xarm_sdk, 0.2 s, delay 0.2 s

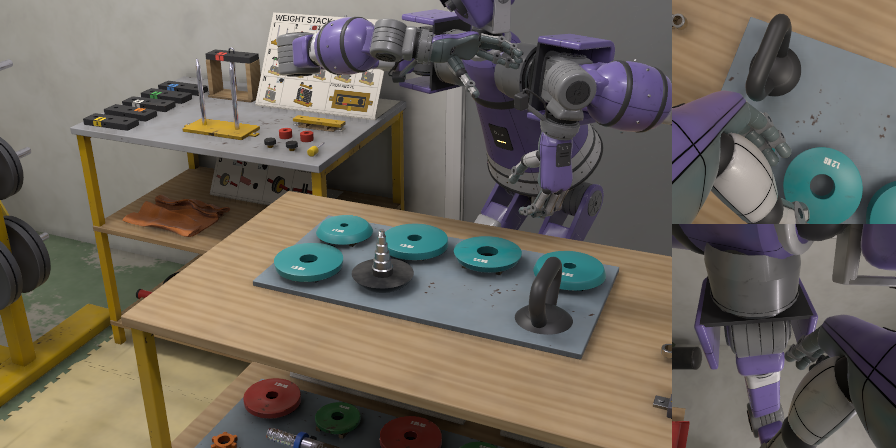R 240 130 337, -7 88 -46, -94 10 32, 96, tips 15 -12 123, 21 106 124, 4 106 125, -13 107 122. L 382 307 186, -8 -70 -71, -25 -68 69, 46, tips 15 -16 124, 21 -77 125, 4 -77 125, -12 -78 122. Base. Camera 1576 1154 831, -60 -68 -43, -74 68 -4
right.set_servo_cartesian([240.4, 130.4, 337.0, 145.4, 55.7, -125.5])
right.set_gripper_position(850)
right.move_thumb(15.0, -12.1, 123.0)
right.move_index(21.1, 105.7, 124.2)
right.move_middle(4.0, 106.4, 125.3)
right.move_ring(-12.5, 106.8, 121.6)
left.set_servo_cartesian([382.0, 307.4, 185.7, 135.9, -7.0, -13.7])
left.set_gripper_position(409)
left.move_thumb(15.2, -16.2, 124.2)
left.move_index(20.9, -77.5, 125.2)
left.move_middle(4.1, -77.2, 125.0)
left.move_ring(-12.4, -77.9, 121.7)
base.move(0.0, 0.0, 0.0)

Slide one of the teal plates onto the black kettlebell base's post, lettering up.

right.set_servo_cartesian([226.2, 132.2, 239.0, 203.0, 38.6, -58.4])
right.move_thumb(14.9, -12.0, 123.1)
right.move_index(21.1, 105.6, 124.3)
right.move_middle(3.9, 106.3, 125.3)
right.move_ring(-12.6, 106.7, 121.6)
left.set_servo_cartesian([382.0, 307.4, 185.8, 135.9, -7.0, -13.7])
left.move_thumb(14.8, -16.2, 123.8)
left.move_middle(4.1, -77.4, 125.1)
left.move_ring(-12.4, -77.7, 121.6)
